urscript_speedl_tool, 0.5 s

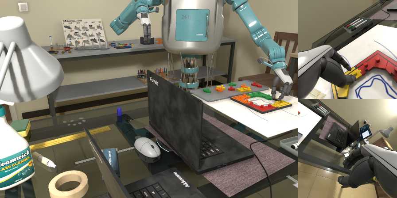R -14 179 1293, 0 100 0, 9 0 -100, 31, tips 15 24 124, 24 70 125, 6 70 125. L 603 421 1065, -24 97 -11, -37 1 93, 8, tips 15 -29 124, 16 -60 126, 6 -44 71. Base. Camera 469, 0 37 93, 100 1 0

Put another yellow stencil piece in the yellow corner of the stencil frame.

speedl(in_tool([0.000, 0.000, 0.000, 0.00, 0.00, 0.00]), a=5) # right
rq_move(170) # right
set_thumb([0.000, 0.000, 0.000]) # right
set_index([0.000, 0.000, 0.000]) # right
set_middle([0.000, 0.000, 0.000]) # right
speedl(in_tool([0.012, 0.125, -0.006, -0.22, 0.07, 1.24]), a=5) # left
rq_move(222) # left
set_thumb([0.000, 0.000, 0.000]) # left
set_index([0.000, -0.005, 0.000]) # left
set_middle([0.000, 0.000, 0.004]) # left
set_base([0.000, 0.000, 0.000])
